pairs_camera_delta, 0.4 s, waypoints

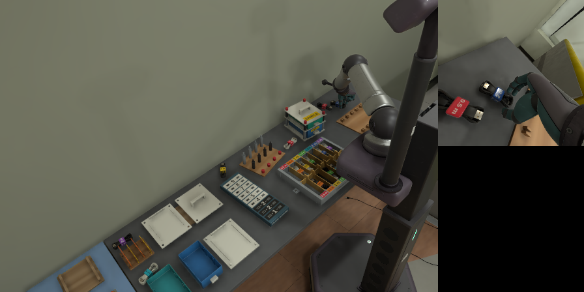R 722 -244 2054, 12 74 66, 65 -56 51, 37, tips 15 21 124, 24 73 125, 6 73 125, -10 40 66, -22 39 60. Base. Camera 1298, -12 -74 -66

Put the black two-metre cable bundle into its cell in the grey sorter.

position x=+0 y=+0 z=+0 grip=-28 thumb thumb_x=+0 thumb_y=+9 thumb_z=+0 index index_x=+0 index_y=-9 index_z=+0 middle middle_x=+0 middle_y=-9 middle_z=+0 ring ring_x=+0 ring_y=+0 ring_z=-1 little little_x=+0 little_y=+0 little_z=+0 | base forward=+0 left=+0 turn_left=+0.0
